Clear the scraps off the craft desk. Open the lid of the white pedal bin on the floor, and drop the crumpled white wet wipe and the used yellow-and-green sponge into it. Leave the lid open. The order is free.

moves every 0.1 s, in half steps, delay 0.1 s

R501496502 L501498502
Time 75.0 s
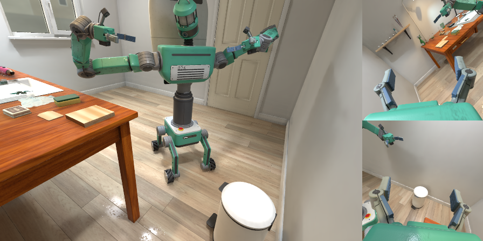C526 R439499443595518475474502403116e352541512 L564500469418507443449538577116e650483573

B504502497
B513507491
B526513482
L508500502 B538518474
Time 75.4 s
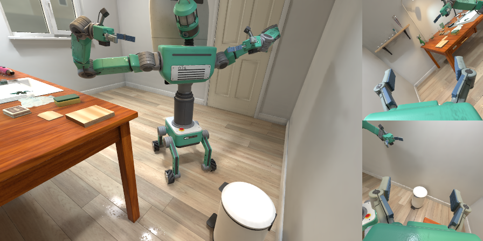C526 R439499441595518473472502404116e354541512 L565500466417508445451538578116e652483570

R508496502 B547522468
B552525464
B553525463
B550523465
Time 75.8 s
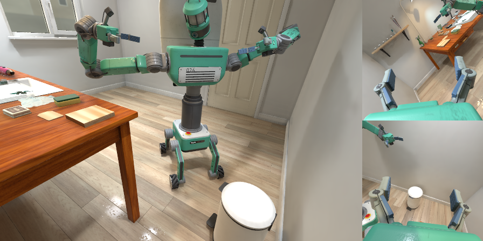C526 R445499433591518464463502407116e365541512 L573500444412507453459538583116e668483542

B544520470
R495498503 B535516476
B522510484
B509504493
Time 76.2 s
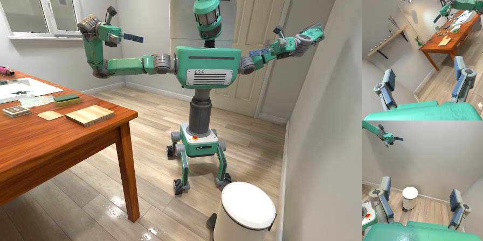C526 R449499425588518456455502411116e376541511 L577501425408507461466538586116e680483512

L494494506
hold
hold
hold
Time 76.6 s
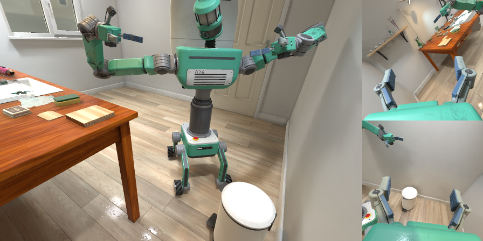C526 R448499425588518456455502411116e377541511 L576500425408507461467538586116e681483508

hold
R508510483500502496476 L499514503505496497460
R514524460498506489500 L496532500512492490460
R517538439496510483500 L490550499519486485460
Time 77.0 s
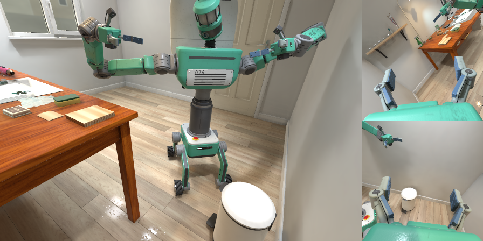C526 R449501422588516455454503411116e377541511 L576503425409510460466536587116e681483508

R516546425495512477500 L486562500522482483500
R511546417495518474500 L484572498524480482460
R502542415495526474500 L486572497525478484460
R492534424496532476500 L486574500526476485460
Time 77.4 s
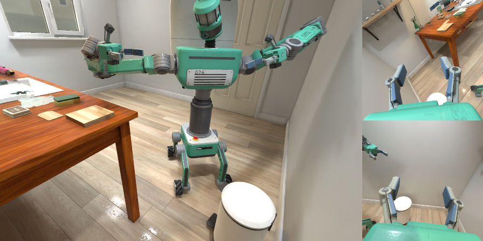C526 R451512402582498443443510418092e378541507 L572519424419531450456524587076e675476505

R485526436498534478500 L486574500527476487460
R477520446497534481500 L484576498526474488460
R472518454499536484500 L484578498525474491464
R471518462503536486500 L487580499523472492500
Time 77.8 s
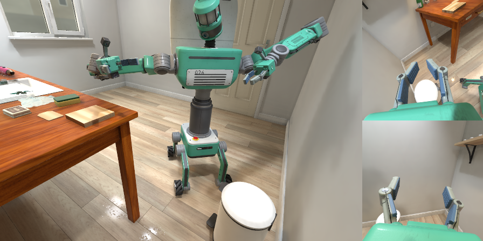C526 R446518389564486425427519434092e378543506 L568537423433548444442512580006e672481495

R468516469506536487500 L487582499522470493500
R462512475507538488500 L487584499521468496500
R461514480506538491500 L489586498519468497500
R459514488507536493500 L489588498517468496500
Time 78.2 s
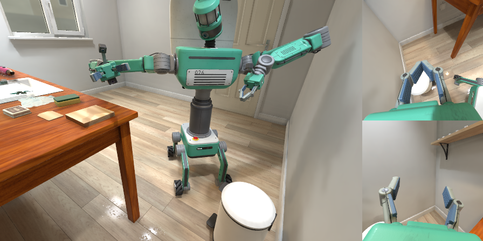C526 R439522384543485411415527455092e377539507 L565553422447559440427503568000e670489484

R458514494510536493500 L489592498517466496500
R455516501513536494500 L489594498515464497500
R452516507514536496500 L489596498512464497500
R450516515518534498500 L489598498509464496500
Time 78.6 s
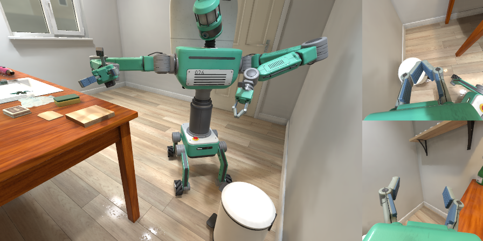C526 R429526382517491402408534481092e377534508 L563575421464568436412498547000e660501469

R449516524519534500500 L490600499508464497500
R447516532520532501500 L491600501505462497500
R446516538523530502500 L489602502502462496500
R443518544525528503500e499488532 L489604502501462497500
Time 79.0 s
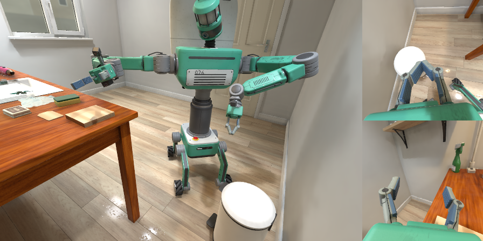C526 R417530388492506400407535509092e377533512 L560597420485572433402498521000e646517456

R441518552527528501500e500486536 L489604502501462497500
R438518562527526501500 L489604502500462496500
R436516567530524502500 L488606503498462497500
R434516574533522503500e509484558 L488606503496464498500e423592500
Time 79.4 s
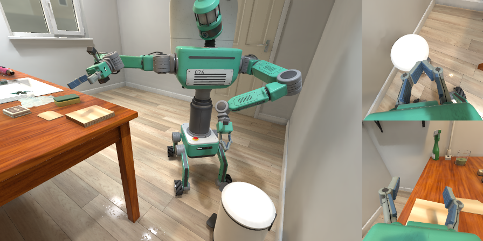C526 R404535400473526407411529534092e377530522 L557621420506573432400501492000e630538450

R432516580533520503500e512478563 L491606501496464498500
R430518583532518501500e515482571 L492604498494464499500
R430516583531516499500e520478568 L492598498496466500500
R427516583531514499500 L494582499497472502500
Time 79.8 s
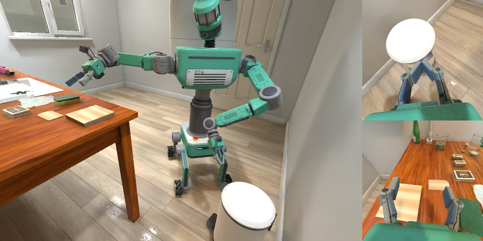C526 R388540417460546421416517552092e380527536 L555644420526570434406501465000e614559452

R428516580532514498500 L499560498497480502500
R427518578531514497500 L501530497498490501500
R429518574528512496500e521478544
R442514561522510498500e517478530
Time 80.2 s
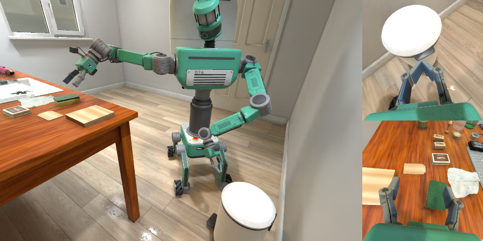C526 R372545434454564438422505563092e385522550 L554655420534569436412500453000e606571457

R457508544517508496500e511482517 L503498501
R476504522
R494498509503502501500
hold
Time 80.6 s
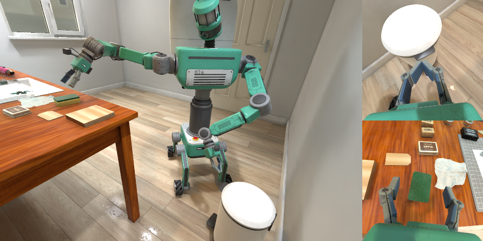C526 R364547442453571447425501566092e388519555 L554656420534569436412500453000e607571457

hold
R501496502
hold
R501494502 L501494502
R501492502
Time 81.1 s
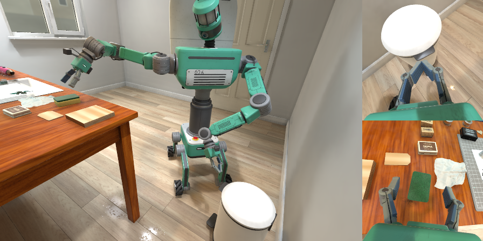C526 R364547442453570447425500567092e388519555 L554655420534569436412500453000e607570457

L500496500
hold
hold
hold
R499514498 L499520498
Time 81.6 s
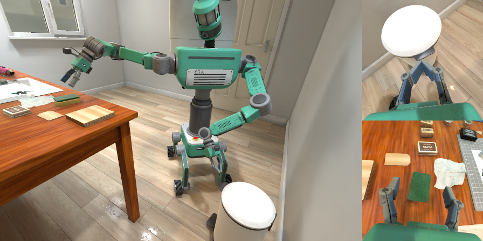C526 R364547442453570447425500567092e388519555 L554655419534569436412500453000e607570457

R495534492 L497546492
R491550487 L496570486
R490556488 L495584484
R492552491 L498578482
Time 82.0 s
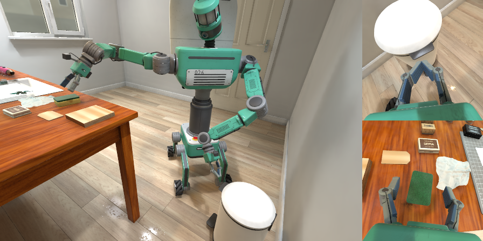C526 R363554440453570447425500567092e387520553 L554665418534569437412500453000e603576460

R493542493 L503560479
R497532495e495500489 L515532471
R498524497500500500460 L523504469
R499512498500500500460 L519476478
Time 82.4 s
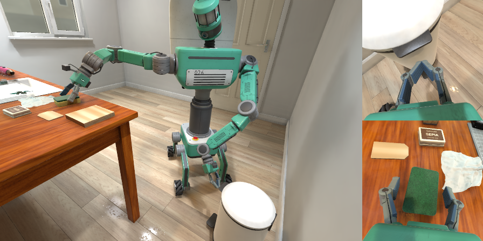C526 R361565438453570447426500567092e386522551 L554679413534569437412500453000e596584466

R501502502500500500460 L511458491
L506446494
R502494503500500500460 L510440493
R501494502500500500475 L514434489
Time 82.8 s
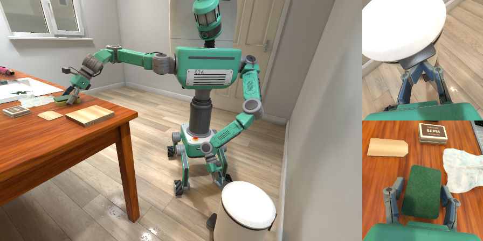C526 R361567437453570447425500567067e386522551 L557671410533570437411500453000e601579462

R501496502 L519432485
L525428479
R503494501 L529422474
R506476501 L534418471
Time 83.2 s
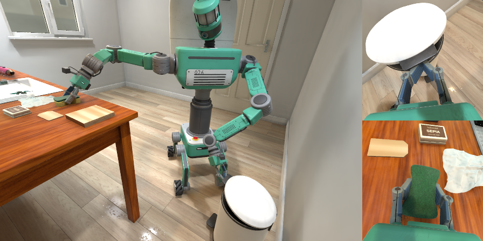C526 R361566437453571447425500567044e386522551 L560655406533570436411500454000e611566455

R510454501 L537418469
R513432499 L540420467
R515420497 L541422464
R513426499e497486488 L545424459502500499500
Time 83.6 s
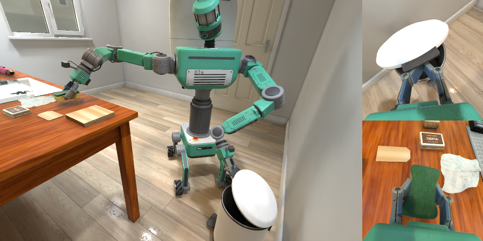C526 R363556437453570447425500567044e385521550 L568638400533570436411500453000e621554451

R510444501e497490492 L548428457
R506468501e498494494 L550434456
L552440455
L554446451
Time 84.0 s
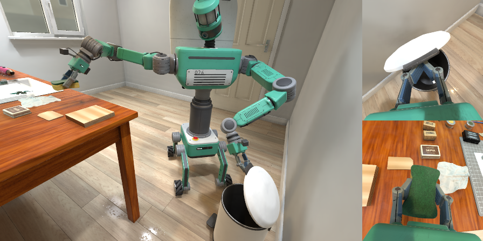C526 R364546437453571447425500567044e385519549 L577625391533570437411501454000e629546451

L557452449
L557460451501500502500
L555466452
L553474454
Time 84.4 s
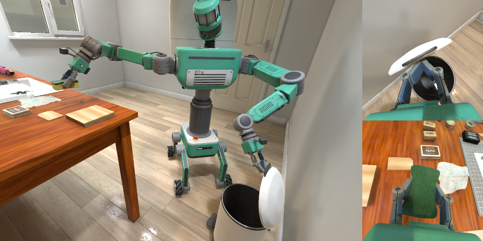C526 R364546437453571447425500567044e385519549 L589616380533571437411500453000e636539452

L552480455
L546484461
L538488466
L532492472
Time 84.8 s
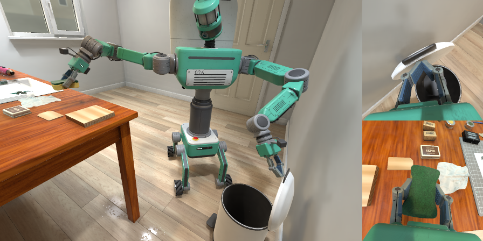C526 R364546437453571447425500567044e385519549 L599612370533571438411500454000e641536453

L526494478
L517496489
hold
hold
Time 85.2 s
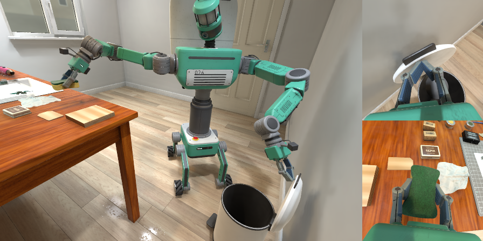C526 R364546437453571447425500567044e385519549 L605611365533571438411500453000e642536454

hold
R523490492499494498500 L483490518
R549482480499488498500 L466480539500500500540
R573476469498482501500 L458474563498496501540
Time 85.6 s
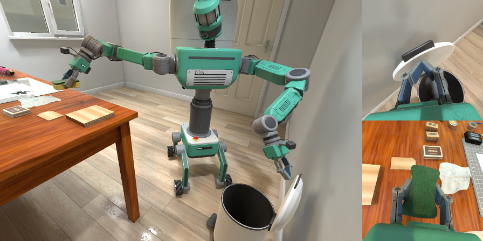C526 R369545434456571445423501563044e385519548 L601609369533571437411500454000e642535453

R588472462498476501500 L460476585498494501540
R597470459499474498500e483498452 L470480601500492500540
R600470459499476498500e482496443 L485486610501490502540
R602472458500478500500e479504430 L498492611500488500540
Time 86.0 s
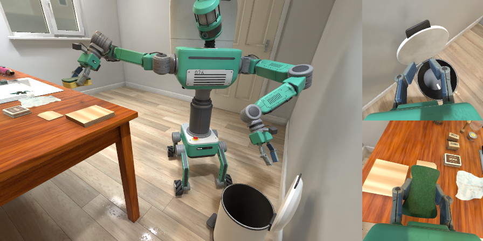C526 R387540426465570438414501550044e382520541 L594605387535570438413499450044e644532454

R602474458499480498500e481506419 L503496612500488500540
R600478456499482498500e483508408 L508498612500488500540
R602478458499482498500e486520397 L513500613499490498531
R602482458499484498500e494532377 L518506612501490497500
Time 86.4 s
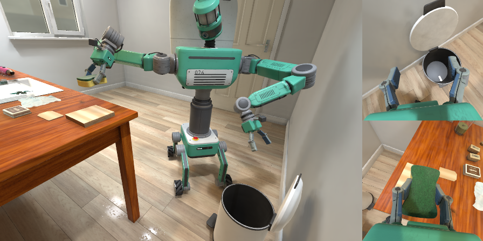C526 R409536417475570433407502537044e378521524 L595605411539570440418498443104e649531457

R602482458500486500500e502530370 L521508613502490499500
R602484458500486500500e513518370 L522508607502488499500
R603486460502488499500 L521510598502488499500
R603490460502490499500 L515508578503490498500
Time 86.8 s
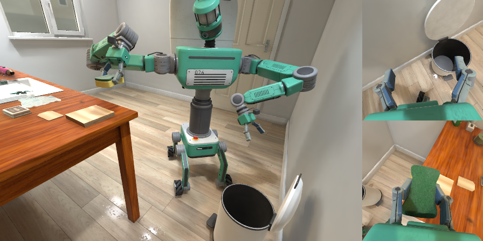C526 R431533407483571431404502527044e378526496 L599607434544570444422499438116e653534459

R603492460502492499500 L511504555
R603496460499492498500 L507502529502496499500
R604500461499492498500
R605502463502494499500e564486404
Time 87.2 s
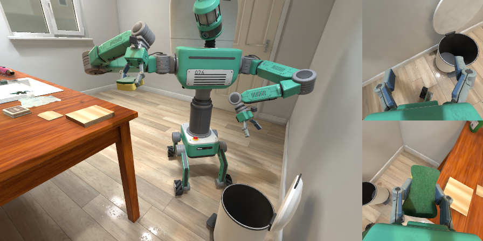C526 R456532397488572431402503520044e391527464 L601608444546570446424500435116e654538459

R603506464502496499500e567480412 Le495496496
R601508465502496499500
R601514465
R603520467502498499500e578484433
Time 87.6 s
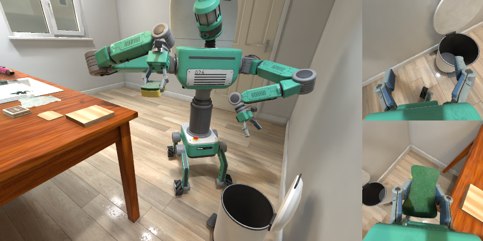C526 R475534389490573432402503518044e403524449 L601608444547570446424500435116e653537459

R602524470e578488440
R600528471502498499500e577498446
R599534472e582506450
R598540475e580514455
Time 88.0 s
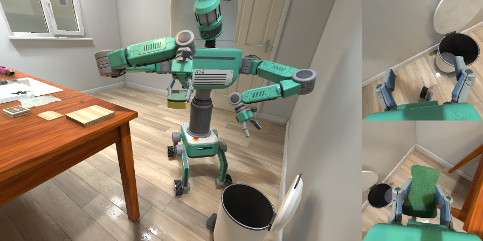C526 R498541382491574434402503517044e420522435 L601608444547570446424500435116e653538459

R595546477500496500500e584524460
R593550478502496499500e576526467
R591554482501496497500
R587560484499494498500
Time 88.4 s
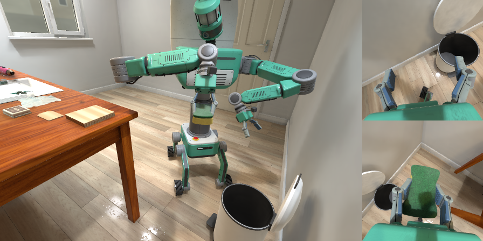C526 R518552376492575435401503516044e439525426 L601608444547570446424500435116e653538459

R584566486500492500500
R580572491500490500500
R577574493499490498500
R572578497499488498500
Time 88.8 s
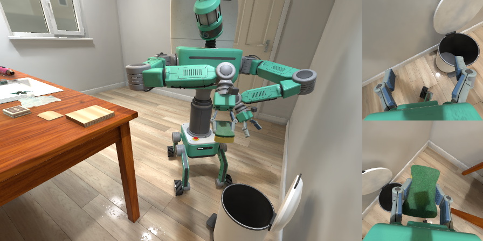C526 R537567373495575434401503510044e454531422 L601608444547570446424500435116e653538459

R568582499498486501500
R565586501497484499500e549552502
R562588503497482499500e542560506
R556592506497480499500e534558509
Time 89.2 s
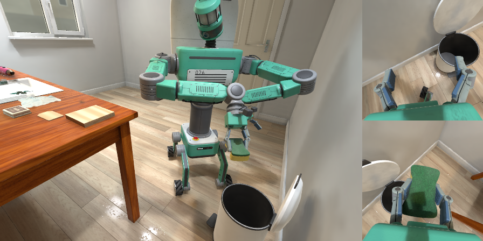C526 R552586373502575433400502500044e466540422 L601608444547570446424500435116e653538459

R553592508497478499500
R550594511497476499500
R548596512496476498500
R543598515496474498500
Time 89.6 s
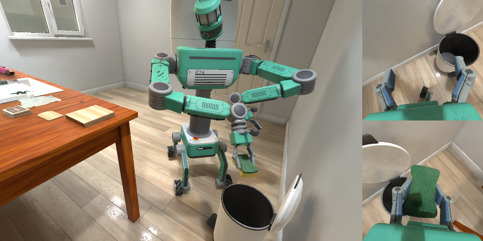C526 R566610375514573433402502482044e476554424 L601608444547570446424500435116e653538459

R541598516494470499500
R537598517494470499500
R535600520496468498500
R533600522496466498500
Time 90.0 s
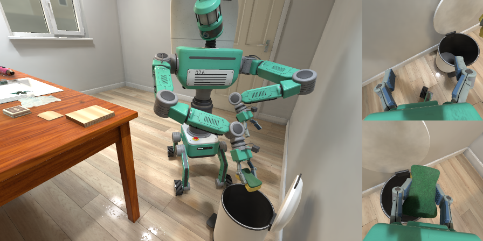C526 R575632378528571435408501461044e481565429 L602608444547570446424500435116e653538459

R531600523493466497500
R527598523493466497500
R522590524496466498500
R515568519496474498500
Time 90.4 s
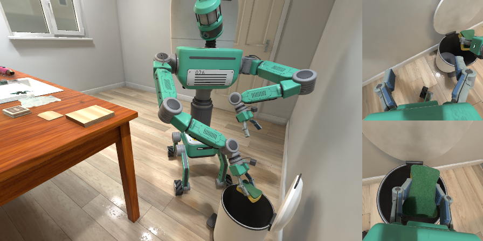C526 R582653383545568442421500439044e486575435 L602608444547570446424500435116e653538459

R509546513498482497540
R502522506499490498540
R498504501500498500540
R497498502500500500540
